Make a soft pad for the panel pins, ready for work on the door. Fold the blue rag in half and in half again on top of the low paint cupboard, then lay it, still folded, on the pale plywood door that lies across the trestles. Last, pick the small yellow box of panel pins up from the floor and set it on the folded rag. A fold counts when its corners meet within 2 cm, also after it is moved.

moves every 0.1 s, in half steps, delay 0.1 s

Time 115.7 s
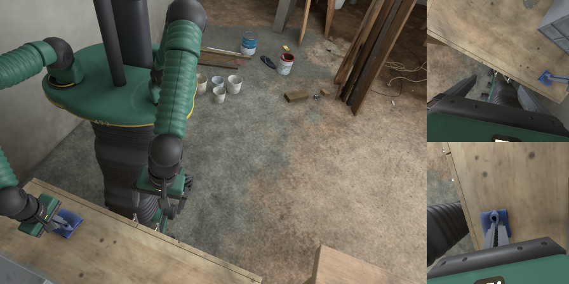C550 R391733349508597521466522409005e351630396 L472690346486599501401486510110e488583413

hold
hold
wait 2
R498496501
R493492492491500502503
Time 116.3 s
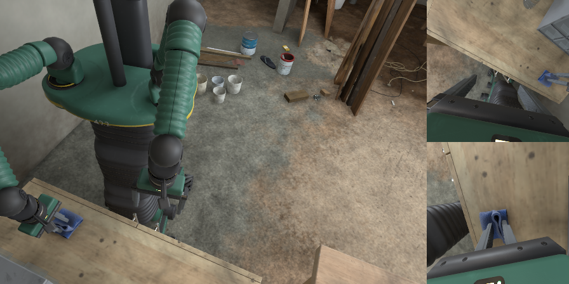C550 R391733349508597521466522409024e351630396 L472690346486599501401486510110e488583413

R491486484484500506500
R490478485482510507500
R491474492482520507500
R491470505485528507500
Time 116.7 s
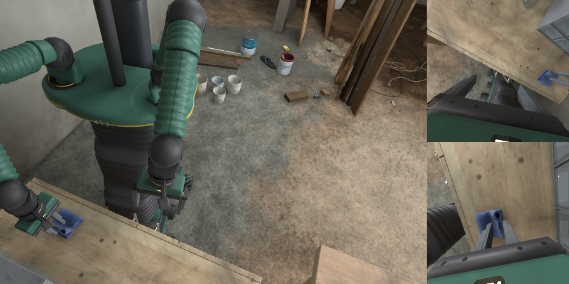C550 R389730346504599511461512409027e351625397 L472690345486599501401486510110e488583413

R495468515490534506500
R496468517491536505500
R496470517493536504519
R496478514496536501500
